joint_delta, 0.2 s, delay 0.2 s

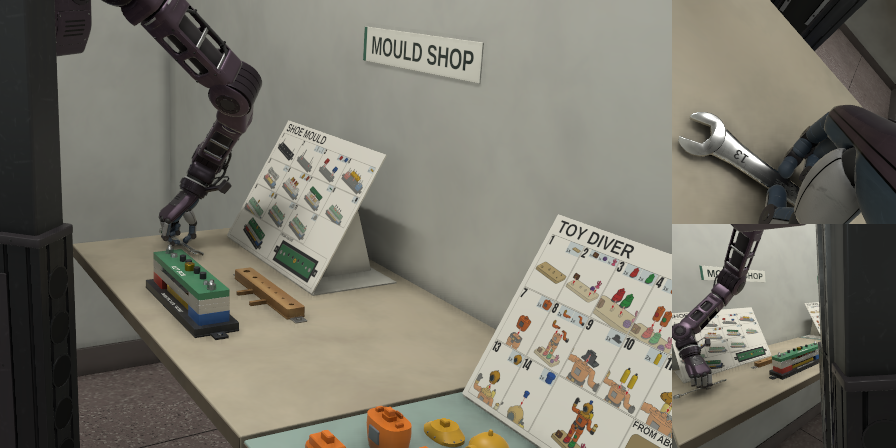R joints 38 36 -87 69 91 -60 -117, 319 -161 7, 8 -7 -99, -77 63 -11, 3, tips 15 25 91, 16 45 91, 6 37 57, -8 33 52, -17 33 47. Torso joints 852. Base. Camera -1423 -979 594, 93 25 -27, 27 -96 4

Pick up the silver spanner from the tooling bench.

R502506501512498498507497t501503498i501496498m500501496r500501496l501500498 B500500500
